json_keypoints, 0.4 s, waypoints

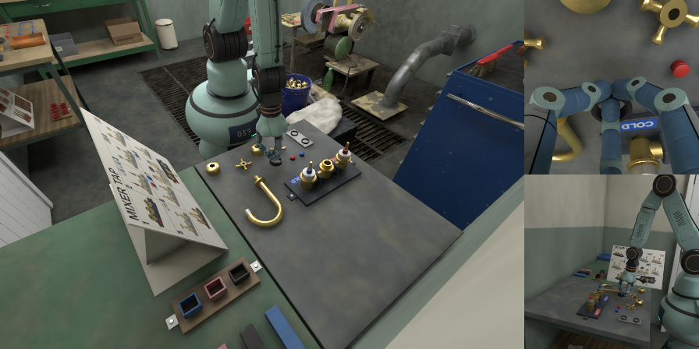R 307 -29 52, 11 0 -99, 64 77 7, 3, tips 0 -9 145, 7 4 145, -10 5 146. Base. Camera 792 -408 600, -57 39 -72, 57 82 0
{"arm": {"points": [293.9, -28.3, 171.0, 300.1, -37.2, 50.9, 314.6, -19.9, 52.5], "thumb": [0.0, -8.8, 144.9], "index": [7.4, 4.0, 145.2], "middle": [-9.7, 4.7, 145.8]}, "base": [0.0, 0.0, 0.000]}

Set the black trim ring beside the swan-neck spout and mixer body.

{"arm": {"points": [292.4, -29.1, 154.9, 299.1, -37.8, 34.9, 311.9, -22.5, 36.2], "thumb": [0.0, -5.7, 142.8], "index": [1.3, 2.9, 142.1], "middle": [0.3, -0.4, 139.8]}, "base": [-0.2, 0.0, 0.000]}
